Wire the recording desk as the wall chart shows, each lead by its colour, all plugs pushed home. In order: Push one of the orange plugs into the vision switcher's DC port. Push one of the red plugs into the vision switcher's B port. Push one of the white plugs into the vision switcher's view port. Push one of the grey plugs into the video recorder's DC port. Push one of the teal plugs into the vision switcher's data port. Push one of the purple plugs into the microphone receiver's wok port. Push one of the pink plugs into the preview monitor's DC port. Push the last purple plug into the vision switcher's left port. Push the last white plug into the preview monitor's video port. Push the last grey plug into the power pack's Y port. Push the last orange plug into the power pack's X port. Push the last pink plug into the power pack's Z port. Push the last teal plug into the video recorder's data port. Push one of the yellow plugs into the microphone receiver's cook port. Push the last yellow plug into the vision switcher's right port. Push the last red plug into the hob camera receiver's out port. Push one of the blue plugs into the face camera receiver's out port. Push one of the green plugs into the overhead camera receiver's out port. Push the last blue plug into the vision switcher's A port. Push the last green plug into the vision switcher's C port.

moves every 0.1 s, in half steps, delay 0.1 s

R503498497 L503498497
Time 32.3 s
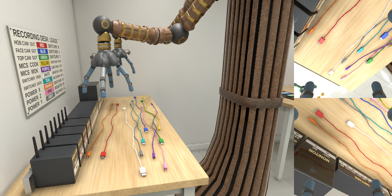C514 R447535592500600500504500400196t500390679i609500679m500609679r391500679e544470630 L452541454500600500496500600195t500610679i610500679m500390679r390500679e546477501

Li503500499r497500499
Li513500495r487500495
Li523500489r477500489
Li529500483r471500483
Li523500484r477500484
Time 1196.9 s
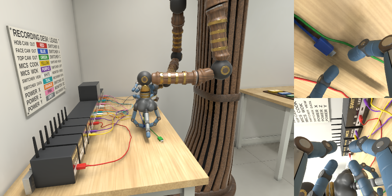C514 R481566534423516439553569450038t500472679i529500679m500529679r472500679e570511665 L496606484500600500600500508030t500525663i646500657m500475663r354500658e600526486

L500512500
L502512500
L504512501
hold
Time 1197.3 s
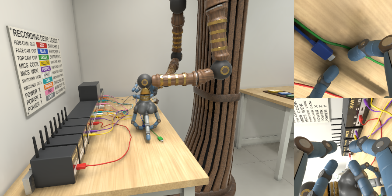C514 R481566535423516439553569450038t500472679i529500679m500529679r472500679e570511665 L496609484500600500600500508030t500525663i646500657m500475663r354500658e599526486

hold
L506502499t500501501
L512502500
L518500501t500502502
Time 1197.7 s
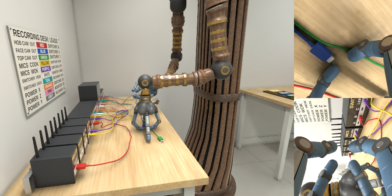C514 R481566535423516439553569450038t500472679i529500679m500529679r472500679e570511665 L497610484500600500600500508029t500524661i646500657m500475663r354500658e600526486

L518500501
L518500501
L518500501t500503502
L518502501t500503503
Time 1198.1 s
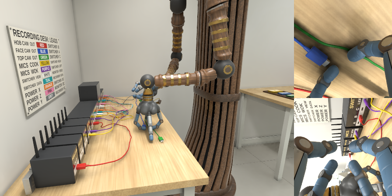C514 R481566535423516439553569450038t500472679i529500679m500529679r472500679e570511665 L500609485500600500600500508029t500524662i646500657m500475663r354500658e603525486

L514502500
L510500499
Lt500504503
L504492501t500504503
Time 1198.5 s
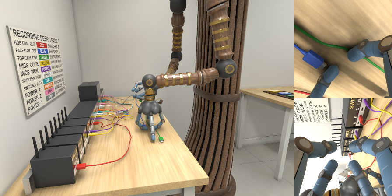C514 R481566535423516439553569450038t500472679i529500679m500529679r472500679e570511665 L502609485500600500600500508029t500524662i646500657m500475663r354500658e605524486

L502480500
L500466500
L494456501t500499499
L475458509t500498498
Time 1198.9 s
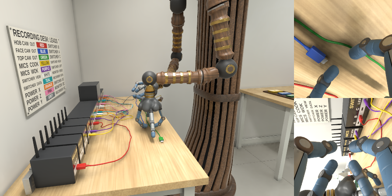C514 R481566534423516439553569450038t500472679i529500679m500529679r472500679e570511665 L502603485499600500600501508033t500528665i646500657m500475663r354500658e606524486

L456464514500502500500
L456474512
L471482508
L487490504
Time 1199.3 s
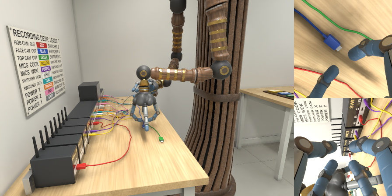C514 R481566535423516439553569450038t500472679i529500679m500529679r472500679e570511665 L494597487499600500600501507031t500526663i646500657m500475663r354500658e599526486

L498496502
hold
hold
L501514506502504500500
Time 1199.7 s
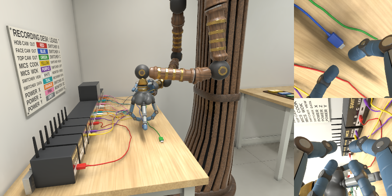C514 R481566535423516439553569450038t500472679i529500679m500529679r472500679e570511665 L493596488500600500600500507031t500526663i646500657m500475663r354500658e597526486

L500530512502506500500
L502540516500506500500
L504544515500506500500
L505538509
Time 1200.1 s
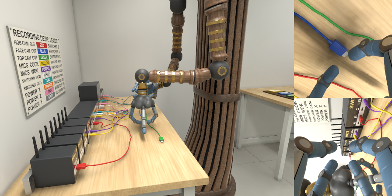C514 R481566535423516439553569450038t500472679i529500679m500529679r472500679e570511665 L493603491500600500600500503031t500526663i646500657m500475663r354500658e596526486

L504528503
L502520500
L502516500
L502510498
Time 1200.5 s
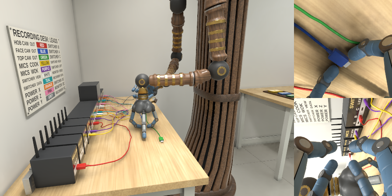C514 R481566535423516439553569450038t500472679i529500679m500529679r472500679e570511665 L493610492500600500600500502031t500526663i646500657m500475663r354500658e596526486

hold
L502502498
Lt500498501m500502501
Lt500496500m500504500
Lt500496500m500504500
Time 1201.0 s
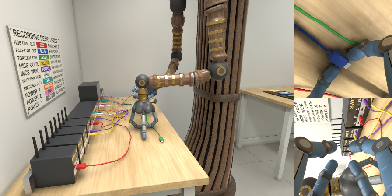C514 R481566535423516439553569450038t500472679i529500679m500529679r472500679e570511665 L493610492500600500600500502027t500523662i646500657m500477663r354500658e596526486

Lt500496500m500505500
Lt500496501m500504501
Lt500496501m500504501
Lt500501500m500501500
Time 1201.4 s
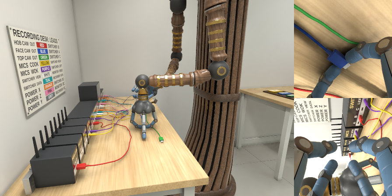C514 R481566535423516439553569450038t500472679i529500679m500529679r472500679e570511665 L493610491500600500600500502018t500519663i646500657m500481663r354500658e596526486

Lt500499498i496500504m500504497r504500503
Lt500498497i493500506m500505495r508500506
Li493500506m500504497r508500506
Lt500497499i492500506m500504498r508500506
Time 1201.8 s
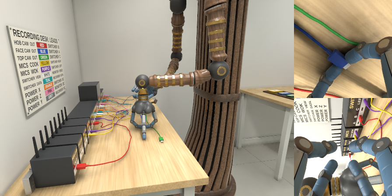C514 R481566535423516439553569450038t500472679i529500679m500529679r472500679e570511665 L493610491500600500600500502017t500519661i642500661m500482661r359500662e596526486

Li492500506r508500506
Li492500506r508500506
hold
Lt500497498i492500506m500505497r508500505
L502496500
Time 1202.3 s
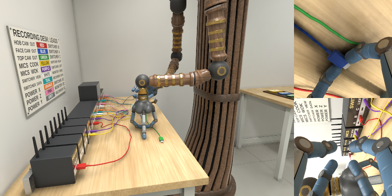C514 R481566535423516439553569450038t500472679i529500679m500529679r472500679e570511665 L493610491500600500600500502017t500519662i637500665m500482662r362500664e596526486

L502490500
L502484498i492500505r508500505
L502480498i494500504r508500505
L502474498i495500503r507500504
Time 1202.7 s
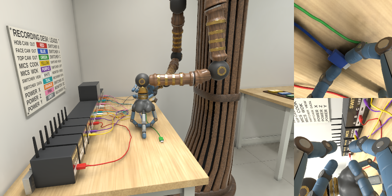C514 R481566534423516439553569450038t500472679i529500679m500529679r472500679e570511665 L493608491500600500600500502017t500519662i630500670m500482662r370500668e596526486

L502468500i495500503r507500504
L502466500i497500502r506500504
L500468500i497500501r505500503
L500480498r506500503
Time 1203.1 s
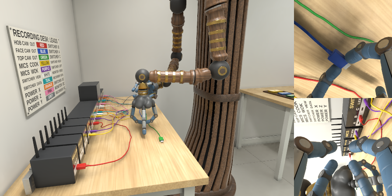C514 R481566535423516439553569450038t500472679i529500679m500529679r472500679e570511665 L493601492500600500600500502017t500519662i625500674m500482662r379500674e597526486

hold
Li496500502r504500502
L502500500i495500502
hold
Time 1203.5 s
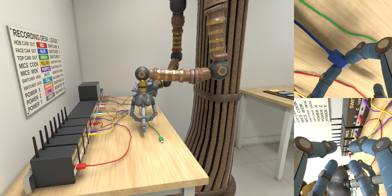C514 R481566535423516439553569450038t500472679i529500679m500529679r472500679e570511665 L493599491500600500600500502017t500519662i620500675m500482662r384500677e597526486

Li496500502
hold
L496498497t500495497i499500500m500507496r499500499
L485496494500504500500m500509494r499500500
L471492490500508500500
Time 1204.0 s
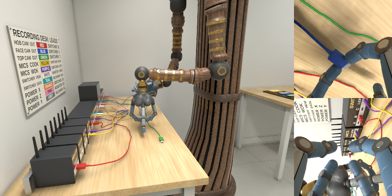C514 R481566535423516439553569450038t500472679i529500679m500529679r472500679e570511665 L492599491500600500600500502016t500518662i616500677m500482662r385500677e596526486

L462490486500510500500t500495496
L454488483500512500500i500500501r501500500
L454488483498512500500
L454488483498512500500
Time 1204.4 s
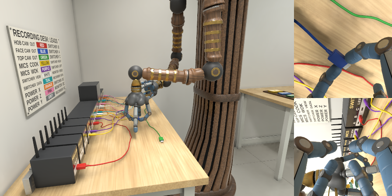C514 R481566535423516439553569450038t500472679i529500679m500529679r472500679e570511665 L483597488500600500600500494016t500518662i617500677m500483662r384500677e588527486

L454488483500512500500
L458488484500512502500
L469492490500508502500
L483496494500504500500
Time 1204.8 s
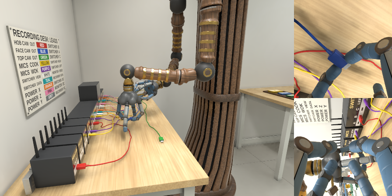C514 R481566535423516439553569450038t500472679i529500679m500529679r472500679e570511665 L472595485500600500599500484016t500518662i616500677m500483662r385500677e576528487

L495496495500502500500
L500498498
L502498500500500502500
hold
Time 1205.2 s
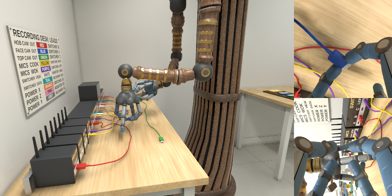C514 R481566535423516439553569450038t500472679i529500679m500529679r472500679e570511665 L471595484500600500599500484016t500518662i616500677m500483662r385500677e575528487

B500502502
L502500498 B502508512
B504519527
B506531541
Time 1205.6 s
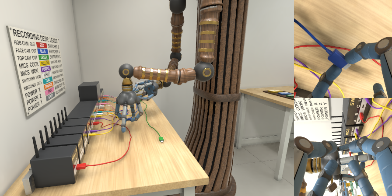C514 R481566530424515437554569452038t500472679i529500679m500529679r472500679e568511664 L473594480500600499599500486016t500518662i616500677m500483662r385500677e576528485

B507541553
B508547563
B509551569
B509552570
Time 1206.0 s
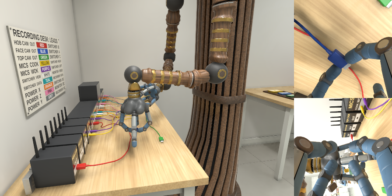C514 R486566492436516425562569462038t500472679i529500679m500529679r472500679e551511642 L486595441500600500600500503016t500518662i616500677m500483662r385500677e586528467

B508549567
B507544561
B506537551
B505528538
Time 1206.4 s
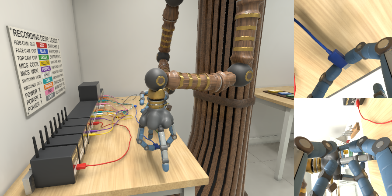C514 R499566452452516414568569474038t500472679i529500679m500529679r472500679e533511611 L510595402500600500597500522016t500518662i616500677m500483662r385500677e603528446

B504517523
B502506509
hold
hold
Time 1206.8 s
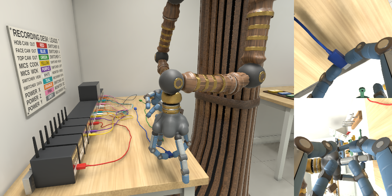C514 R505566441457516411569569478038t500472679i529500679m500529679r472500679e528511598 L518595391499600500596500528016t500518662i616500677m500483662r385500677e611528439

hold
hold
hold
hold
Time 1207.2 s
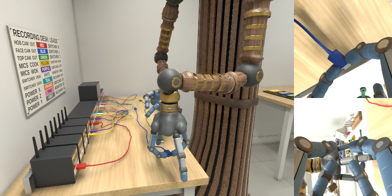C514 R504566442457516411569569478038t500472679i529500679m500529679r472500679e528511598 L518595392500600500596500528016t500518662i616500677m500483662r385500677e611528440

hold
hold
hold
hold
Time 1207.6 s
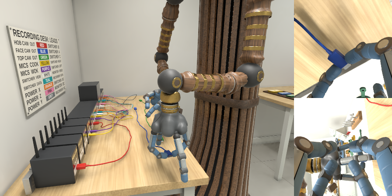C514 R504566441457516411569569478038t500472679i529500679m500529679r472500679e528511598 L518595392500600500596500528016t500518662i616500677m500483662r385500677e611528439

hold
hold
L502498501
L498490506499506509500
L497482512497512515500
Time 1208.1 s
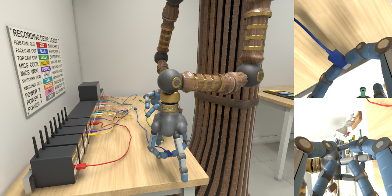C514 R504566441457516411569569478038t500472679i529500679m500529679r472500679e528511598 L518595392500600500596500528016t500518662i616500677m500483662r385500677e611528439

L495476518497518522500
L493472522498520528500
L490470522499522531500
L490472522499522531500
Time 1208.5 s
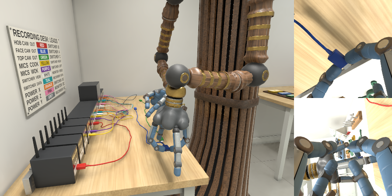C514 R505566441457515411569569478038t500472679i529500679m500529679r472500679e528511598 L515589396481598499597518514016t500518662i616500677m500483662r385500677e622527444

L490474522501522532500
L490476522502522533500
L490476522503522531500
L490478522506522531500
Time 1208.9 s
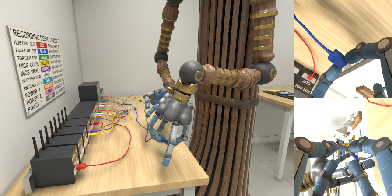C514 R504566441457516411569569478038t500472679i529500679m500529679r472500679e528511598 L512584401462593503593538500016t500518661i616500677m500483662r385500677e630526447

L488478521508522532500
L490480522508522532500
L488480521509522530500
L490484522511522531500
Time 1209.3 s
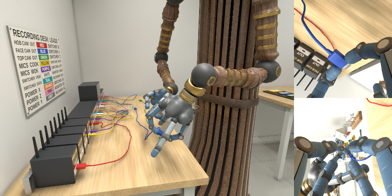C514 R504566441457516411569569478038t500472679i529500679m500529679r472500679e528511598 L508579406444582515581558487016t500518661i616500677m500483662r385500677e636525450

L488484521513522531500
L488486521514522529500
L487486523514520529500
L488486526517520528500
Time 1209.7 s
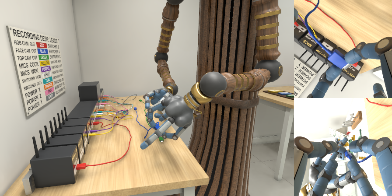C514 R505566442457516411569569478035t500472679i529500679m499526678r472500679e528511598 L505575411432566532563575480016t500518661i610502680m500483662r385500677e637525449

Rm501505502 L488488526519522525500
Rm501508503 L487488527522522524500
Rm502510504 L487488527522522524500
Rm503513506 L487490530523522523500
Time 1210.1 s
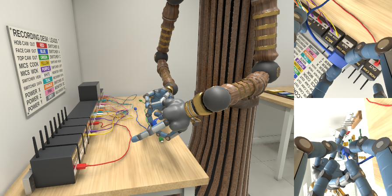C514 R505565442457516411570569479030t500472679i529500679m498521675r472500679e528510599 L501572416427544552541589482016t500518661i598509684m500483662r385500677e630526446

Rm503515507 L486490532527522521500
Rm503518507 L483490532530522520500
Rm503521508 L482492534531522518500
Rm504524509 L484494535530520516500
